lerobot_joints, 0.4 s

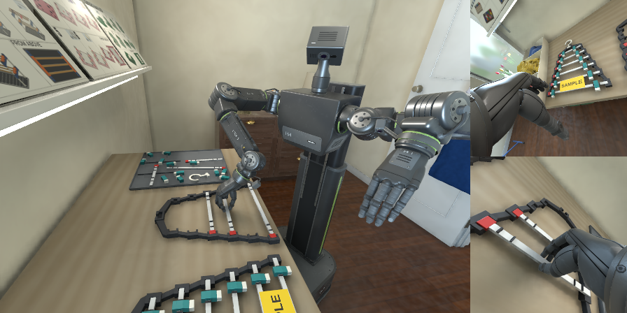R joints 102 5 -126 100 65 -75 133, 499 -8 27, -2 2 -100, 87 -50 -3, 9, tips 13 27 105, 20 48 106, 5 49 106, -8 34 53, -18 33 48. L joints 27 103 -12 119 91 -65 28, 437 401 269, 0 0 -100, -100 0 0, 81, tips 13 10 103, 18 -89 104, 3 -90 105, -11 -90 102, -24 -88 86. Torso joints 690. Base. Camera 874 490 523, -57 -70 -42, -78 62 4
{"right_j1.pos": 101.8, "right_j2.pos": 4.7, "right_j3.pos": -126.3, "right_j4.pos": 99.6, "right_j5.pos": 65.2, "right_j6.pos": -74.6, "right_j7.pos": 133.5, "right_grip.pos": 11, "right_thumb_x.pos": 12.7, "right_thumb_y.pos": 26.7, "right_thumb_z.pos": 105.1, "right_index_x.pos": 20.4, "right_index_y.pos": 48.0, "right_index_z.pos": 106.2, "right_middle_x.pos": 5.3, "right_middle_y.pos": 49.0, "right_middle_z.pos": 105.5, "right_ring_x.pos": -8.2, "right_ring_y.pos": 34.2, "right_ring_z.pos": 53.3, "right_little_x.pos": -18.0, "right_little_y.pos": 32.8, "right_little_z.pos": 47.9, "left_j1.pos": 27.2, "left_j2.pos": 102.9, "left_j3.pos": -12.0, "left_j4.pos": 118.8, "left_j5.pos": 91.1, "left_j6.pos": -64.8, "left_j7.pos": 28.3, "left_grip.pos": 100, "left_thumb_x.pos": 12.6, "left_thumb_y.pos": 10.4, "left_thumb_z.pos": 103.3, "left_index_x.pos": 17.7, "left_index_y.pos": -89.1, "left_index_z.pos": 104.2, "left_middle_x.pos": 3.3, "left_middle_y.pos": -89.6, "left_middle_z.pos": 105.2, "left_ring_x.pos": -10.5, "left_ring_y.pos": -90.1, "left_ring_z.pos": 102.1, "left_little_x.pos": -23.7, "left_little_y.pos": -87.9, "left_little_z.pos": 85.7, "t1.pos": 689.7, "forward.pos": 0.0, "left.pos": 0.0, "turn_left.pos": 0.0}

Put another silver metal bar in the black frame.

{"right_j1.pos": 101.6, "right_j2.pos": 4.8, "right_j3.pos": -126.4, "right_j4.pos": 99.9, "right_j5.pos": 64.6, "right_j6.pos": -74.4, "right_j7.pos": 134.1, "right_grip.pos": 17, "right_thumb_x.pos": 12.7, "right_thumb_y.pos": 24.7, "right_thumb_z.pos": 105.1, "right_index_x.pos": 20.6, "right_index_y.pos": 50.5, "right_index_z.pos": 106.5, "right_middle_x.pos": 5.3, "right_middle_y.pos": 51.5, "right_middle_z.pos": 105.9, "right_ring_x.pos": -8.3, "right_ring_y.pos": 34.3, "right_ring_z.pos": 53.7, "right_little_x.pos": -17.8, "right_little_y.pos": 32.8, "right_little_z.pos": 48.3, "left_j1.pos": 27.3, "left_j2.pos": 102.9, "left_j3.pos": -12.0, "left_j4.pos": 118.8, "left_j5.pos": 91.1, "left_j6.pos": -64.7, "left_j7.pos": 28.3, "left_grip.pos": 100, "left_thumb_x.pos": 12.6, "left_thumb_y.pos": 10.4, "left_thumb_z.pos": 103.3, "left_index_x.pos": 17.7, "left_index_y.pos": -89.1, "left_index_z.pos": 104.2, "left_middle_x.pos": 3.3, "left_middle_y.pos": -89.6, "left_middle_z.pos": 105.2, "left_ring_x.pos": -10.5, "left_ring_y.pos": -90.1, "left_ring_z.pos": 102.1, "left_little_x.pos": -23.7, "left_little_y.pos": -87.9, "left_little_z.pos": 85.7, "t1.pos": 689.7, "forward.pos": 0.0, "left.pos": 0.0, "turn_left.pos": 0.0}
